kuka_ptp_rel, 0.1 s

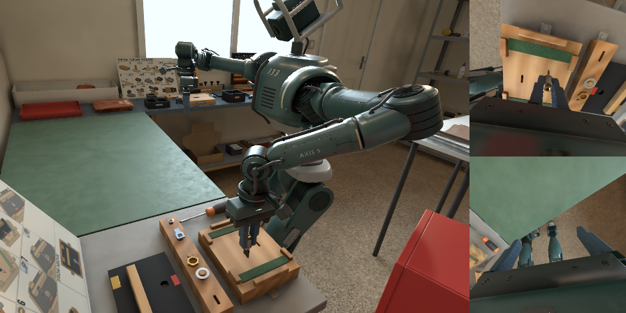R joints 91 43 -76 116 -83 103 -106, 388 -151 1054, 0 0 -100, 0 -100 0, 110. L joints 38 107 -63 125 87 -63 -48, 269 450 900, 0 0 -100, 94 33 0, 16. Torso joints 409. Base. Camera 438 965 1376, -21 -88 -43, -98 19 7

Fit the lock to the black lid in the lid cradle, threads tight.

R: PTP_REL {A1 0.15, A2 -0.02, A3 0.10, A4 -0.04, A5 0.17, A6 0.13, A7 0.02}
L: PTP_REL {A1 1.47, A2 0.83, A3 -1.87, A4 3.06, A5 -1.54, A6 0.14, A7 2.44}
L: GRIP(0.1)
SET_torso({t1 -1.3})
